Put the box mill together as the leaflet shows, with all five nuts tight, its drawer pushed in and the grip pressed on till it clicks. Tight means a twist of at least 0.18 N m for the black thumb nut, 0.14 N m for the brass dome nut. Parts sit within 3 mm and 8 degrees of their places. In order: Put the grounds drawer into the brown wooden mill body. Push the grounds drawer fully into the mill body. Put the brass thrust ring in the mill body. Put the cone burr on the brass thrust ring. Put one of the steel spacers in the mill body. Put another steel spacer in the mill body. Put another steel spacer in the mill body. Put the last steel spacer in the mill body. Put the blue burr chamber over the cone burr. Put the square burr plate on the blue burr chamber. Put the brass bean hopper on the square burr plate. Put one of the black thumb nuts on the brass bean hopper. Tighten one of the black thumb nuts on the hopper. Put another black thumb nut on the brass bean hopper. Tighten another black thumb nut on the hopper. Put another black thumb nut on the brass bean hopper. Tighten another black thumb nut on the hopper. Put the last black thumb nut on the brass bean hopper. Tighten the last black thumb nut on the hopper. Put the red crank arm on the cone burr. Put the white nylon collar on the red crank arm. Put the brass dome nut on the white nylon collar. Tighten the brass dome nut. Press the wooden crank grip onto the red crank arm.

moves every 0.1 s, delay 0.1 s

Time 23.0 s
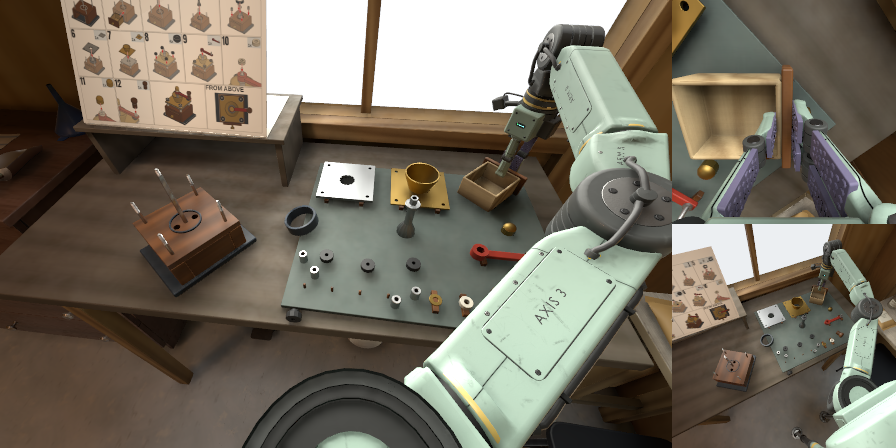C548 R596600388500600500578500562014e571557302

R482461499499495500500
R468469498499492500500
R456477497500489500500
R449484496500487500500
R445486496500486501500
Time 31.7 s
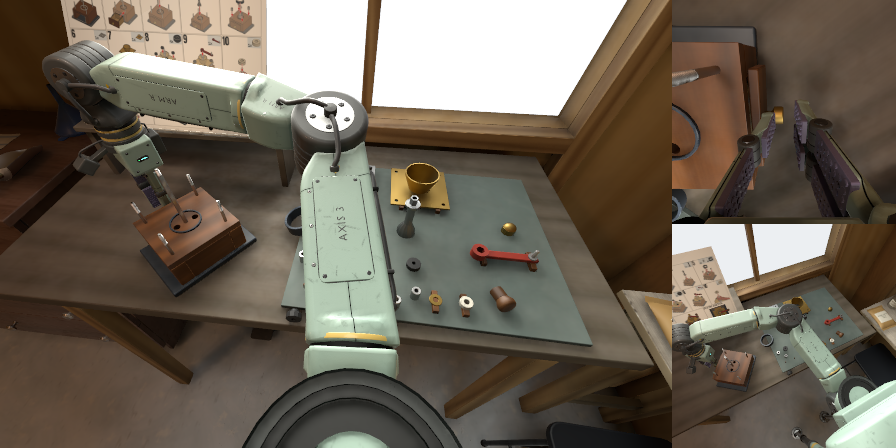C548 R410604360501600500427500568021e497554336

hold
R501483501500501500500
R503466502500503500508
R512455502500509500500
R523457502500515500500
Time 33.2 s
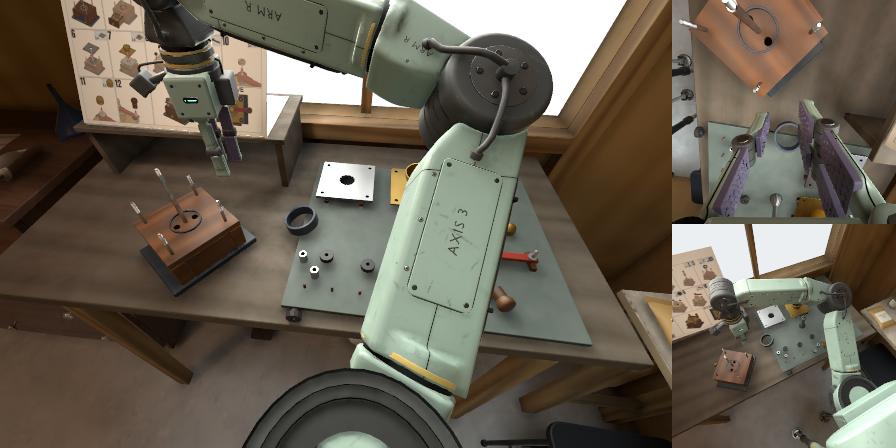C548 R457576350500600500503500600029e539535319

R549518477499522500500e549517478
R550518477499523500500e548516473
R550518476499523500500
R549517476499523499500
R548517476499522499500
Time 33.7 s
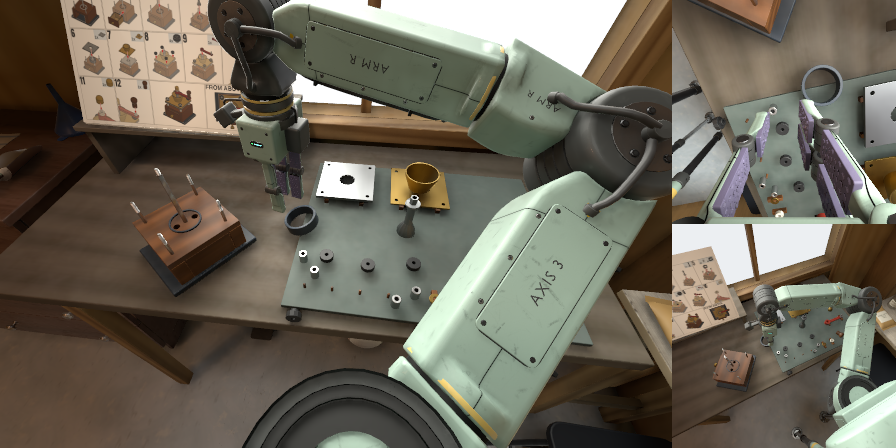C548 R482584338500600500543500590029e564541303

R549518476499522500500
R549518476500523500500
R548517477500523500500
R549517477499523499500
R549517477499522499500e522506439
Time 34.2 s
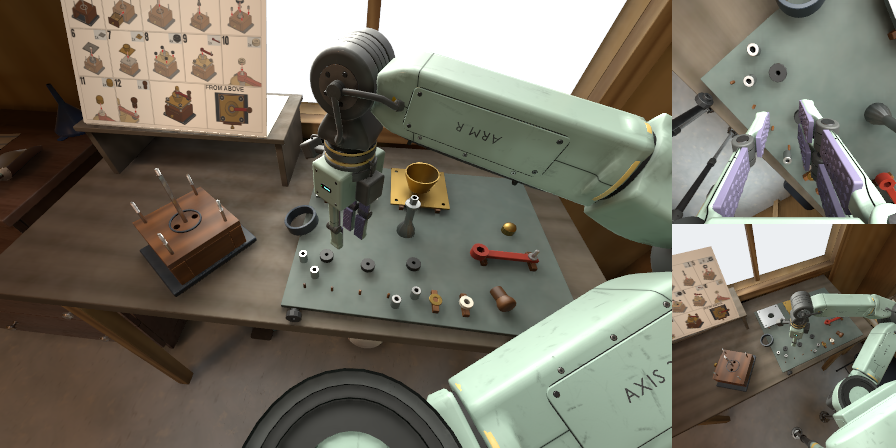C548 R508594326499600501576500565029e582547275

R549517477499522500500e517506436
R549517477500522500500e513511436
R550518476500523499500e509517439
R547518477499522499500e505517443
R540519481499518499500e501515454
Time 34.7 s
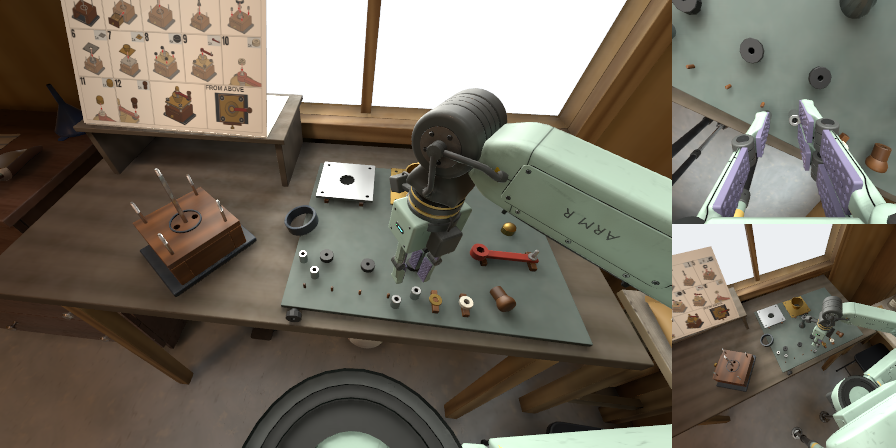C548 R533603314499600500595500530029e588554242

R531520486499514499500e500513465
R517514492500508499500e499508481
Re499501494
R500501500
hold
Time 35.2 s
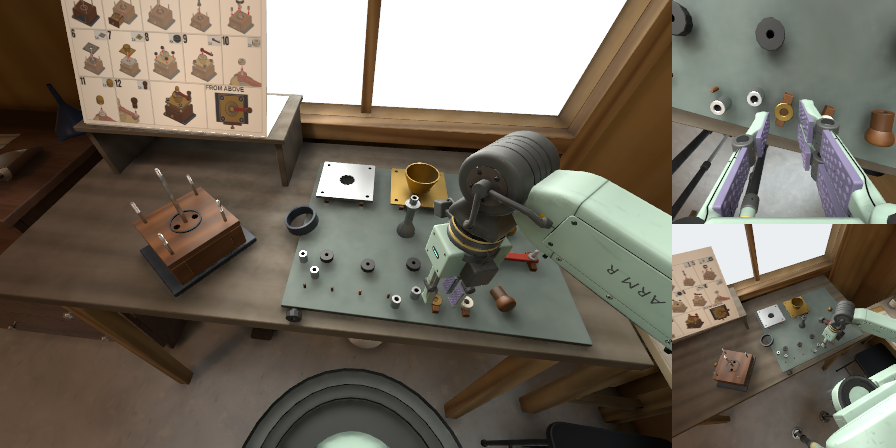C548 R542608310500600500599500517029e588558232

hold
R500504500
R500508500
R500511500
R500510501
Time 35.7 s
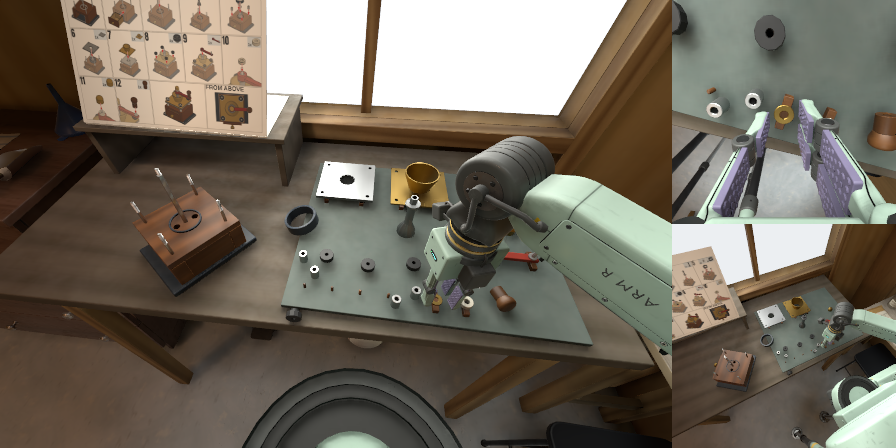C548 R542611310500600500598500517029e588559233

R500506501
hold
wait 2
R500500500500500500471
hold
hold
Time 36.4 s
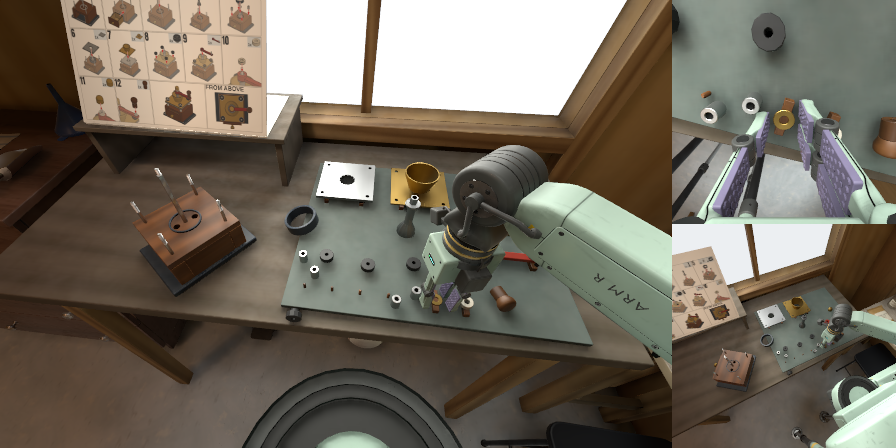C548 R542613310500600500598500517028e588559233

hold
hold
hold
hold
hold
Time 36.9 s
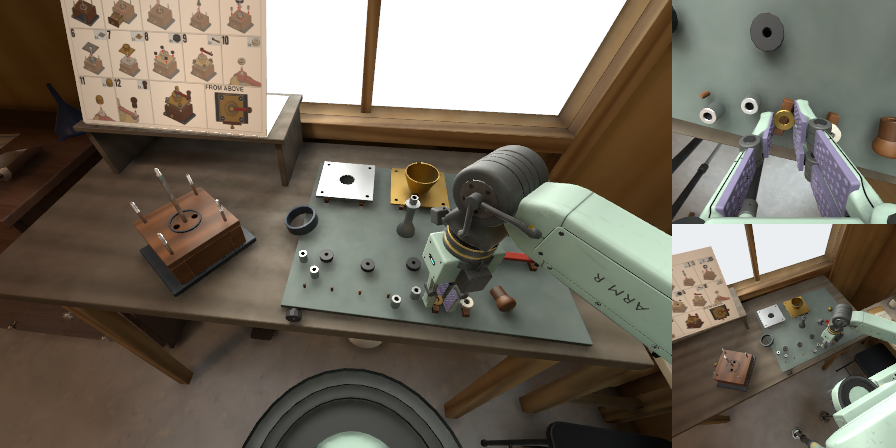C548 R542613310501600500599499517019e588559233

hold
hold
R493485501500498501500
R485470504500497501500
R470467508500495500500
R458474512499493500500
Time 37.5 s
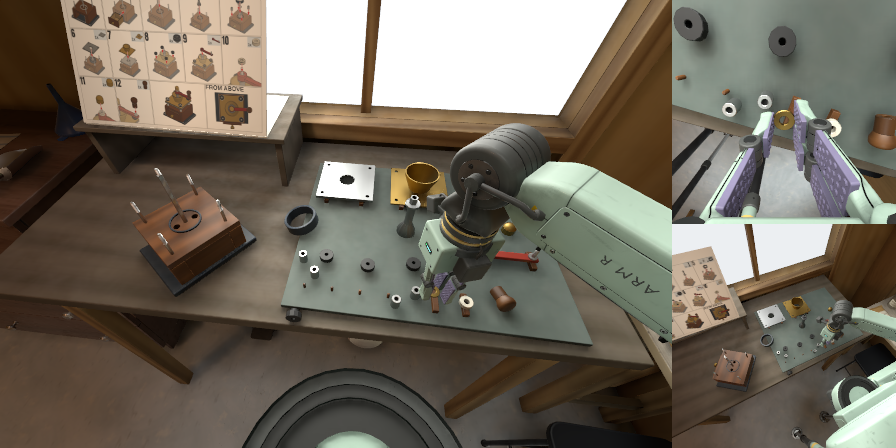C548 R536604312500600501598500521019e588554238

R451479514499492500500
R450479515500492500500
R451479515501492501500
R451479515500492501500e486485555
R450479514500492501500e484493559
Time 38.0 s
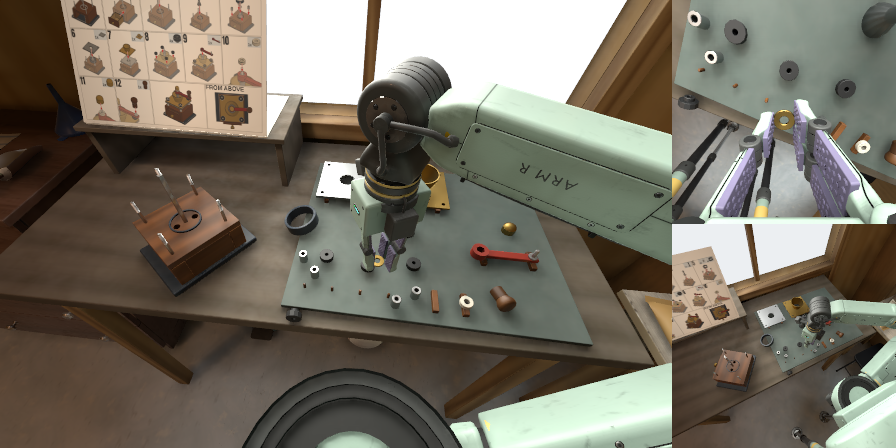C548 R510593319501600500594499535019e582541266

R450480514500492501500e478491557
R452480514500492500500e474495557
R452479514500492500500e470493553
R451480514501492501500e466496551
R451480514501492501500e463497549
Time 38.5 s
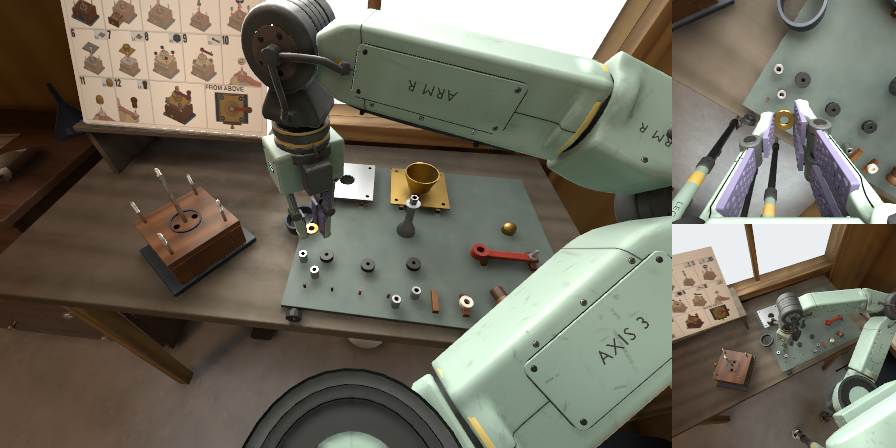C548 R484581326501600500588499548019e567537295

R451480514501492501500e459493543
R452480514500492500500e457488534
R451479514500492500500e453497537
R451480514501492501500e453500534
R451480514501492501500e452494526
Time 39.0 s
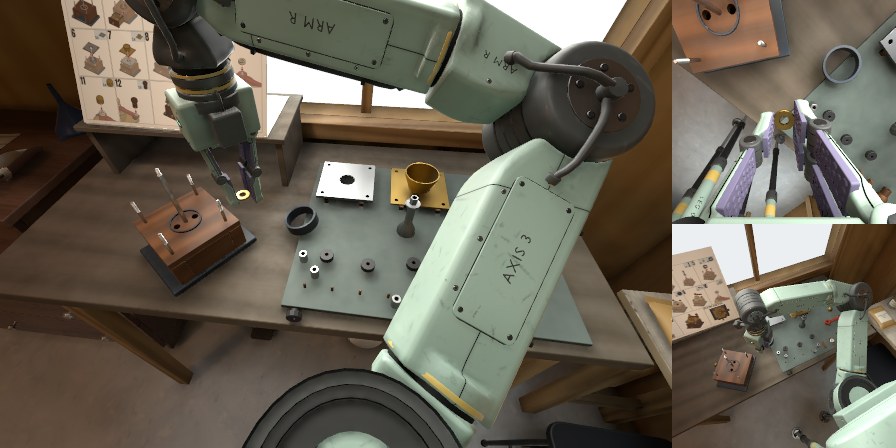C548 R459571334500600500580500560019e543534316

R451480514501492500500
R451479514501492500500
R454481514501493501500
R460488512501494501500
R468497510501495501500
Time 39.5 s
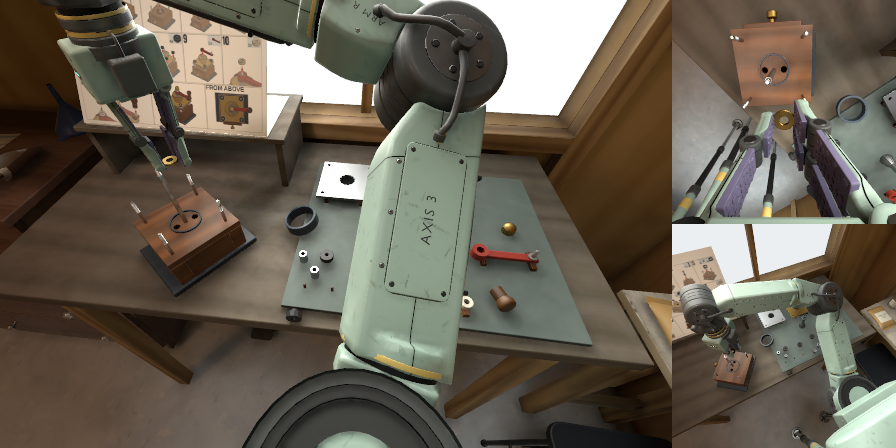C548 R434561341501600500571500570019e518529323

R481507506501496501500
R492514503
R499512501
hold
hold
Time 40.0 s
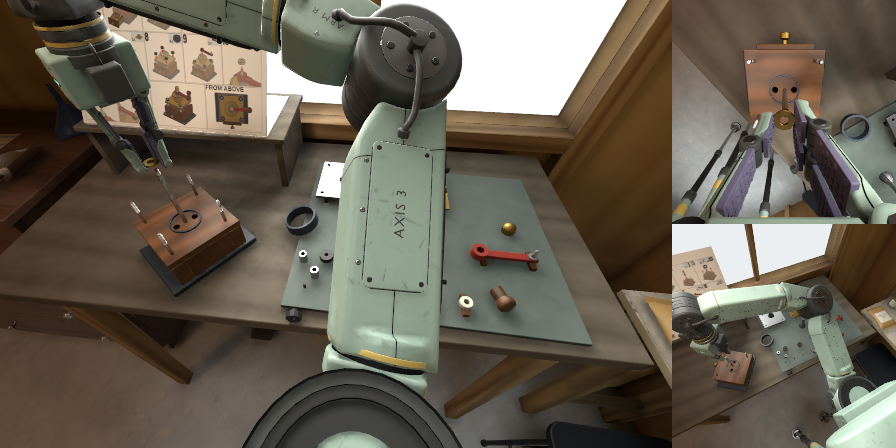C548 R429565342500600501568500573019e514531325

hold
R500502501
R500504502
R500506501
R501506501
R501506501
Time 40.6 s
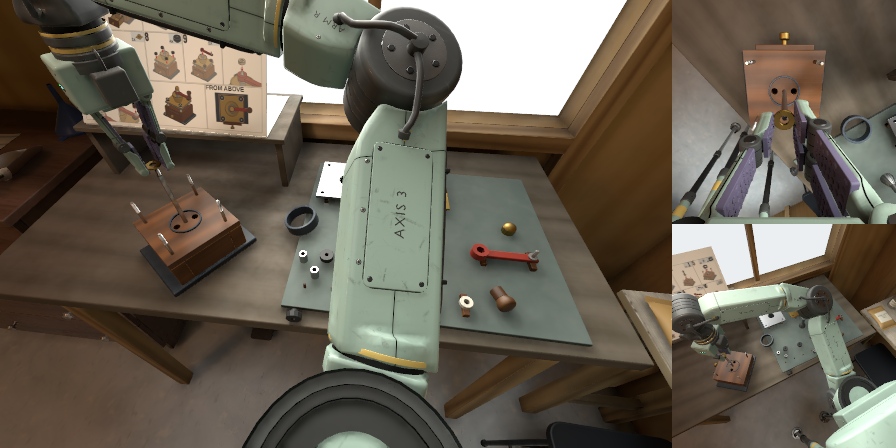C548 R429567343500600501568499573019e514532325

R500506501
R500506500
R500506500
hold
hold
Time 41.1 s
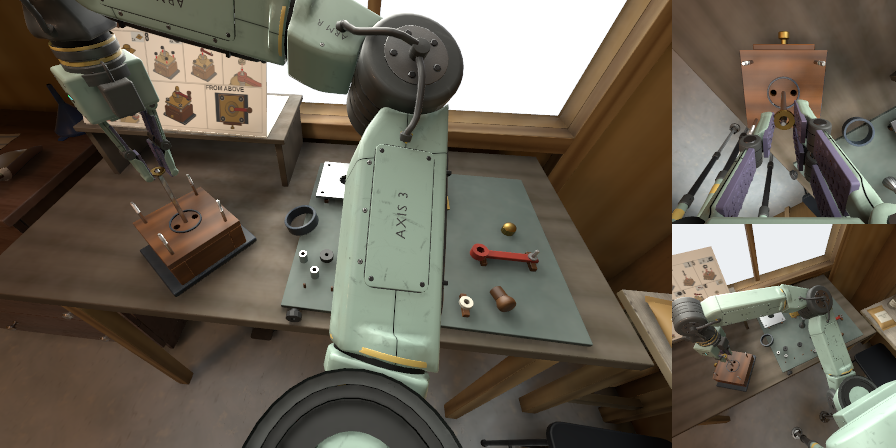C548 R429570343500600501568500573019e515533326

hold
R500501499
R500502499
R500503500
R500504500
hold
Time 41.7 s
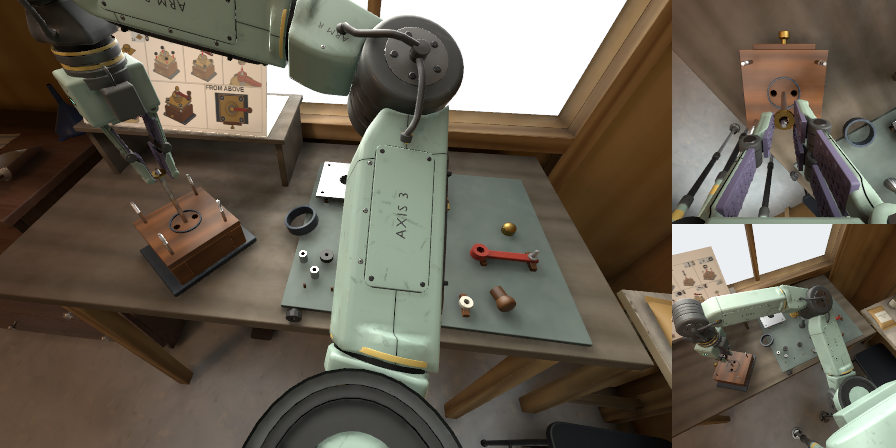C548 R429571343500600501569500573019e515533326

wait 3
R500501499
R501501499
hold
R501501501
hold
R499500501
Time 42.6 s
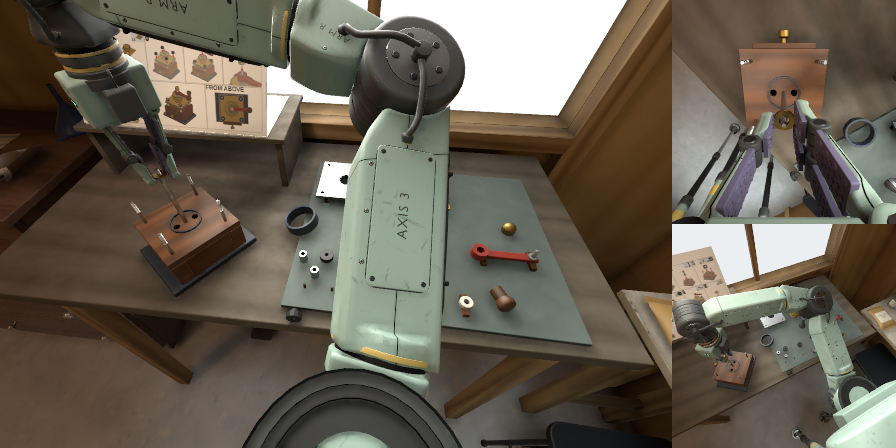C548 R429571343500600501568500573019e515533326

hold
R498500501
R498500500
R498500500500500500500
R499500499
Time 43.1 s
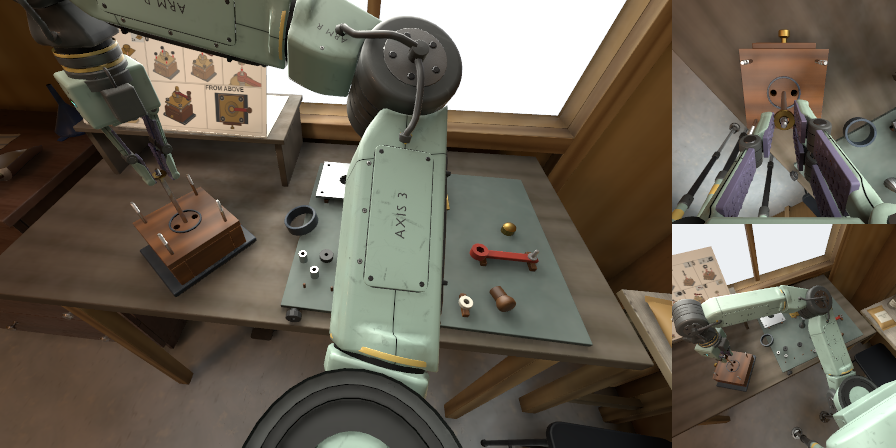C548 R429571342500600501568499573019e514533326

R500500499
R500500500
R500501501
hold
hold
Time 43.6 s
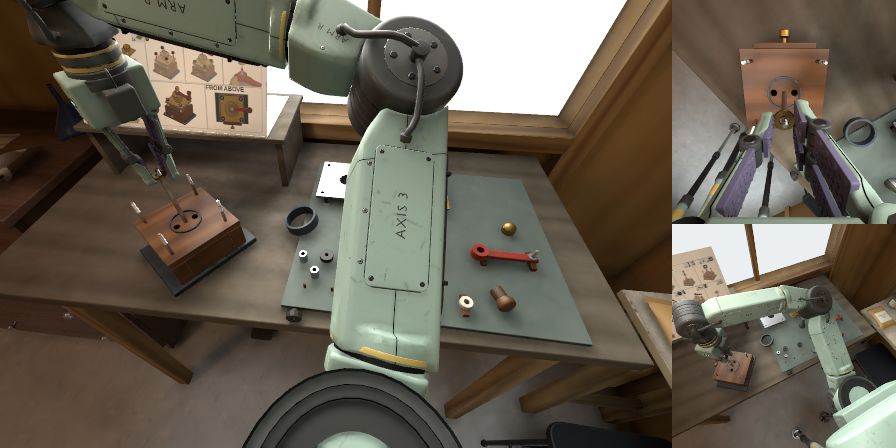C548 R429571342500600500568500573019e515533326

hold
R499507500
R499514500
R500521500
R500525500
R500527500
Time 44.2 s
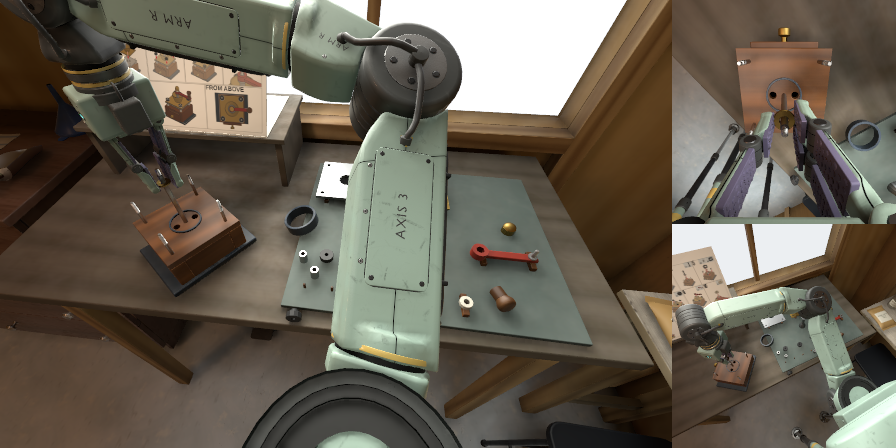C548 R429578342500600500568500573019e516536327

R500527501
R500526500
R500525500
R499520500
R500513500500500500515
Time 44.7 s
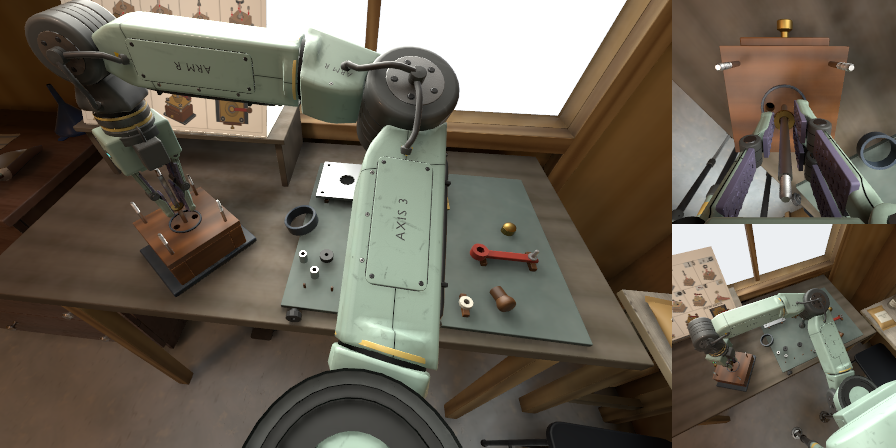C548 R429591342500600500568500573019e518542330

R500506500
hold
hold
hold
hold
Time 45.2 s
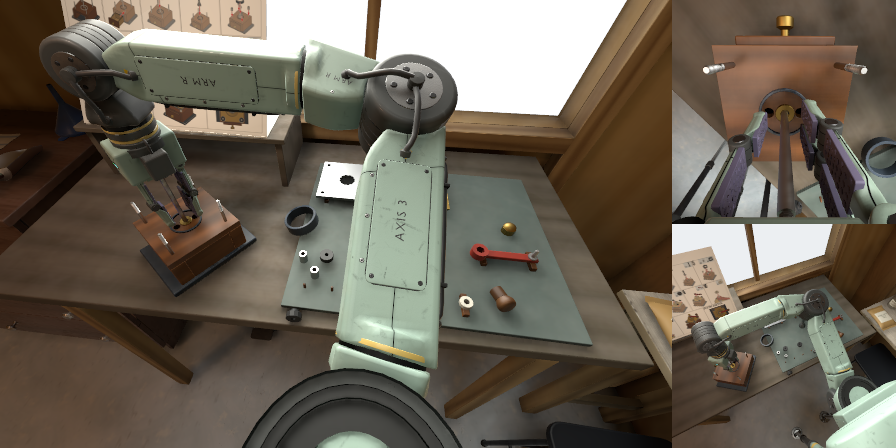C548 R429594342500600500568500573034e518542330

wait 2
R500494500
R500485500
R500471500
R500459500
R500452500
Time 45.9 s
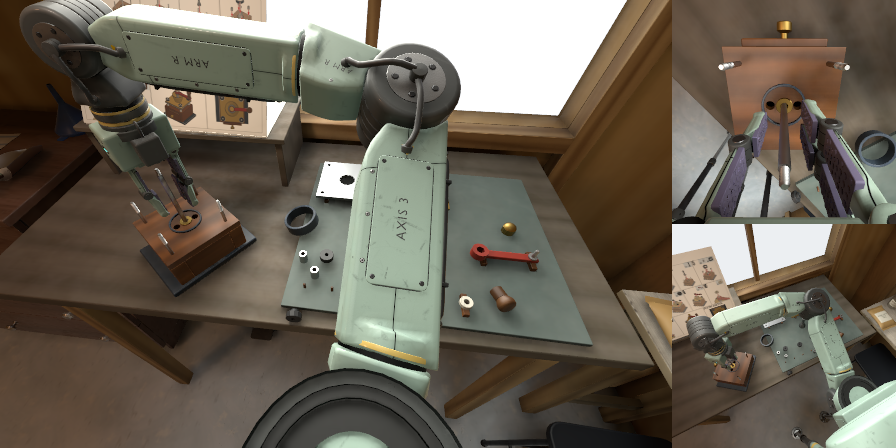C548 R429583342500600500568500573034e517538328

R502450500e493483492
R509457501
R516467501500500500511
R526480503
R535491503
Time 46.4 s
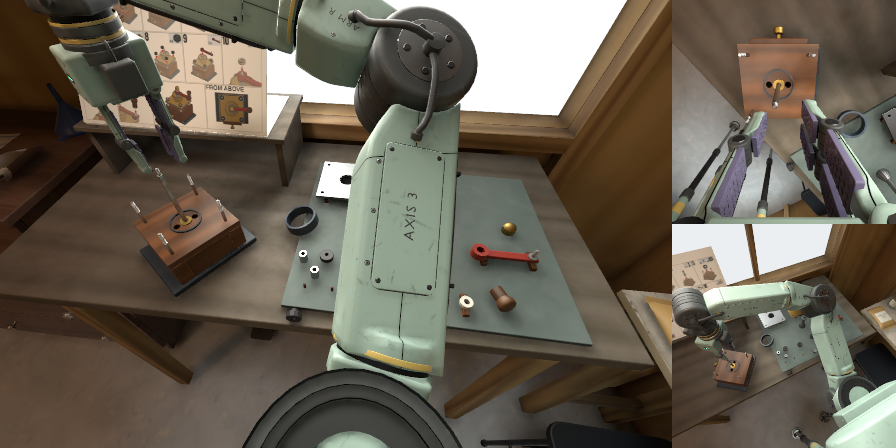C548 R438562343500600501569500573043e519531324

R544502504
R549508504
R552512505
R553513505
R553513504
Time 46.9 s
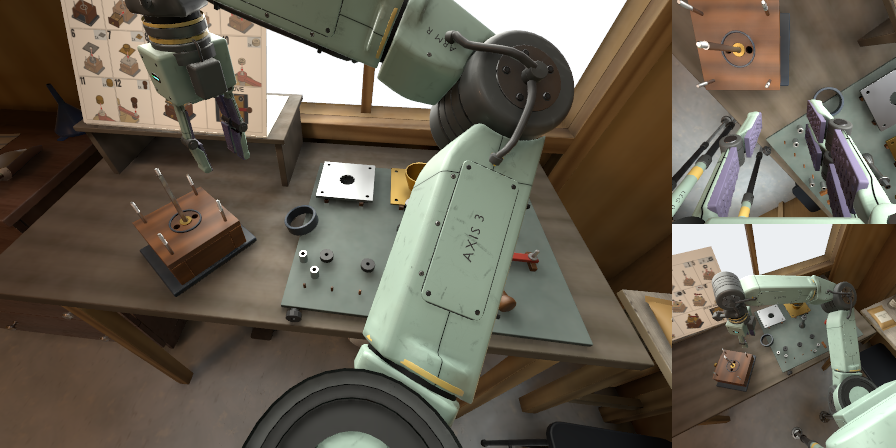C548 R461566345500600501569500573045e542536318

R552512504
R552512504
R553513504e537507472
R552513504e535505469
R552512504e532508470
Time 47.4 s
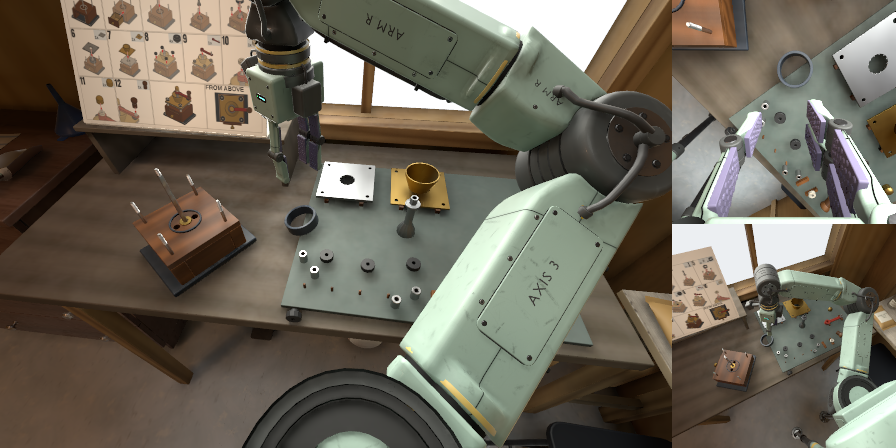C548 R489573347500600501569500573045e563543305

R552512504e528504467
R553512505e526503466
R552512504e523507469
R552512504e519501467
R553513504e517502468
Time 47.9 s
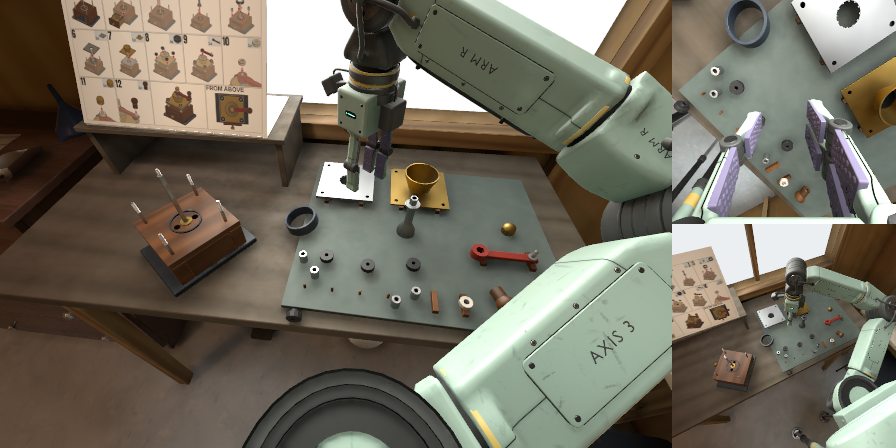C548 R516580349499600500568500573045e576546287

R552513504e515508474
R543516504e512509480
R531518503e506497481
R517512501e502493487
R506504500
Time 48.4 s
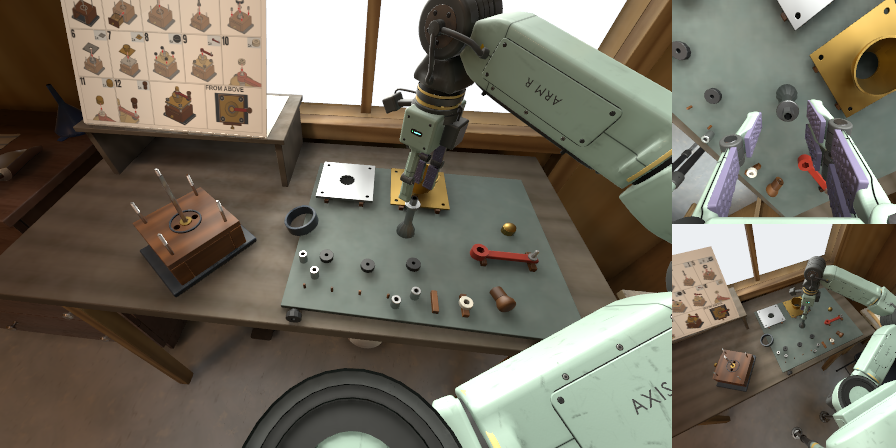C548 R536587351500600500569500573045e582547276

R500500500500500500500
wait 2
R500504500
R500509500
R500514500
R500516500
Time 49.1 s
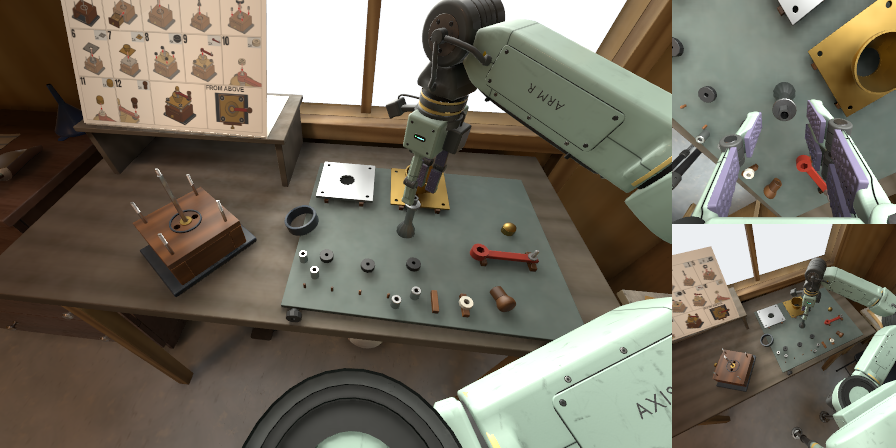C548 R536590351500600500568500573045e582549276

R500516501
R500516501
R500516500
R500516500
R500514500
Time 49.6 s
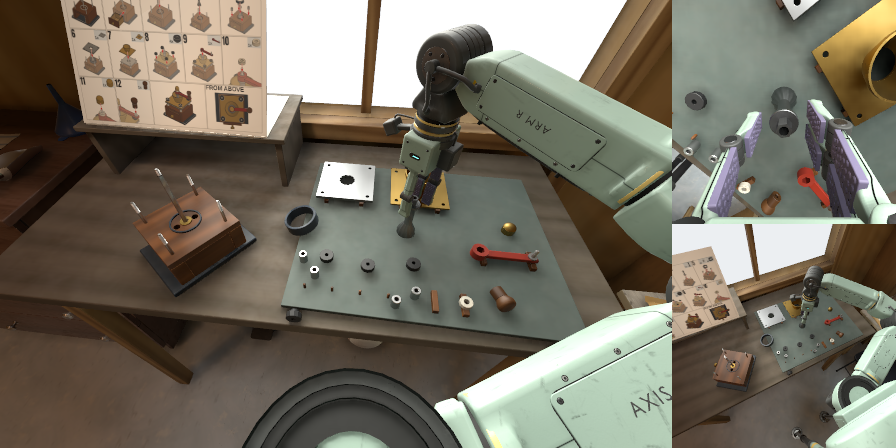C548 R536598351500600500569500573045e584552276

R500511500
R500506500
hold
R500500500
hold
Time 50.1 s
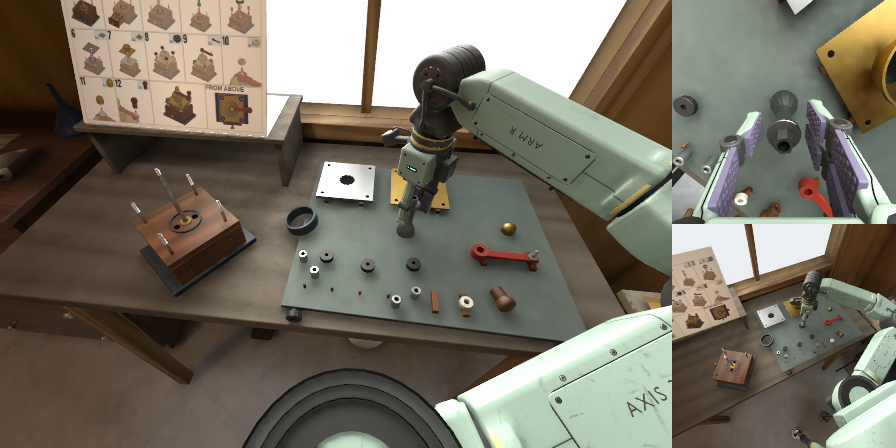C548 R536602351500600500569500573045e584554276

R500500500500500500460
R500500500500500500460
R500500500500500500460
R500500500500500500460
hold
hold
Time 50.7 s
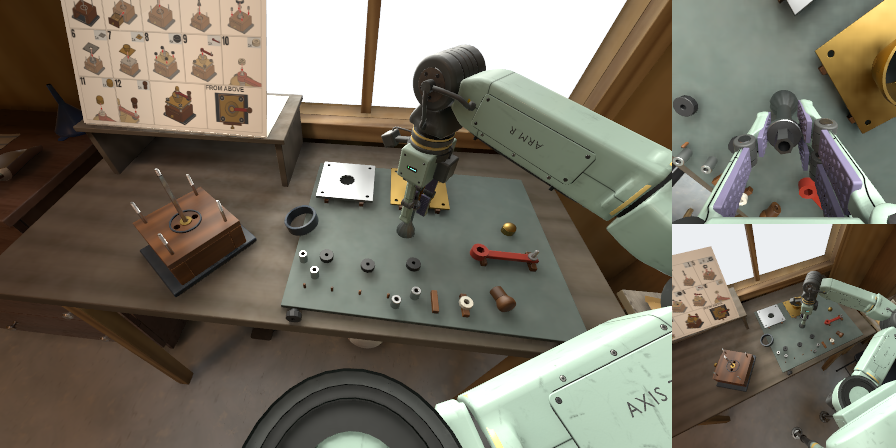C548 R536602351500600500569500573026e584554276

hold
hold
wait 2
R485486499500498500500
R468473497500497500500
R456469496500495499500
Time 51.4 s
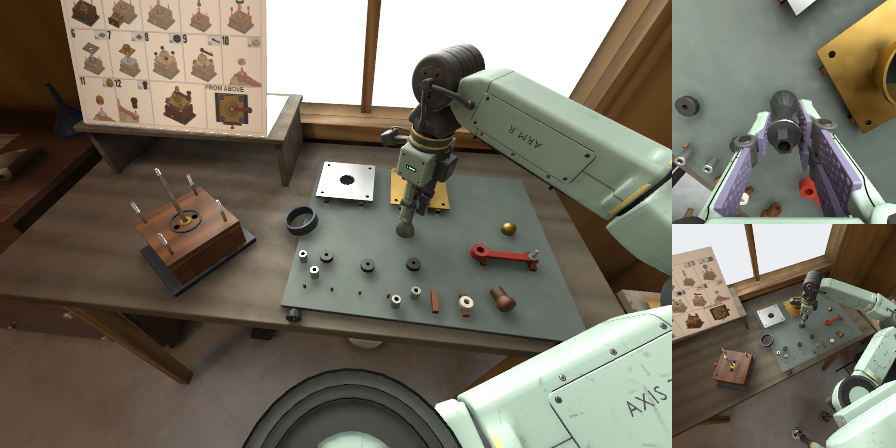C548 R531598351500600500567500574026e582550278

R451473496500495500500
R448474496500495500500
R447474496500495500500
R448474496500494500500
R448474496500494501500
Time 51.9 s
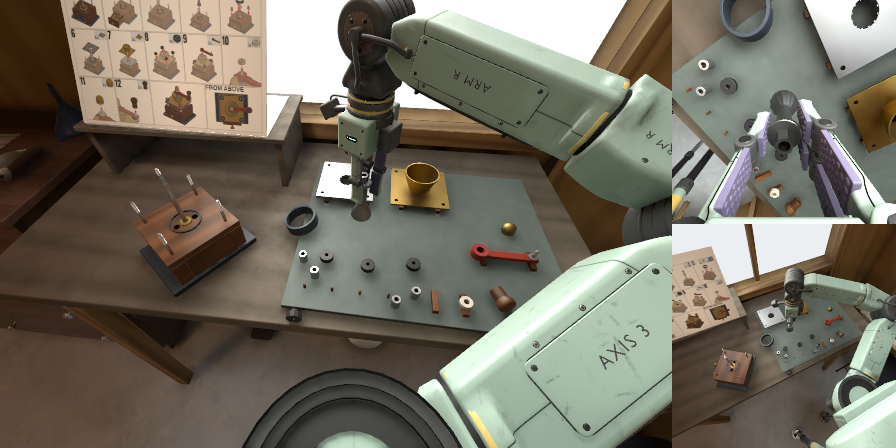C548 R503583349501600500559499581026e571539292

R449475496500495501500
R448475496500495501500e469494534
R448474496500494500500e466497535
R449475496500494500500
R449475495500495500500e459490527
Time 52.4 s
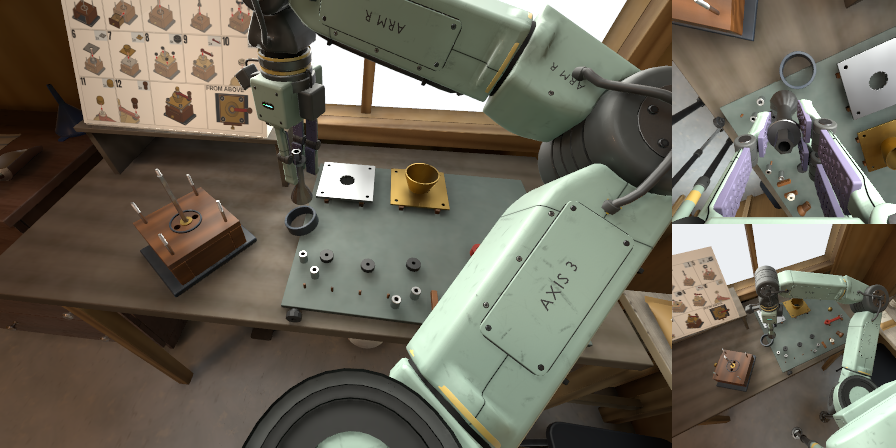C548 R478571347501600500552500586026e553533307

R447474495500495501500e457495529
R448475496500494501500e455492524
R449475496500494500500e453486515
R449475495501495500500e451486512
R449475496501495500500e448496516
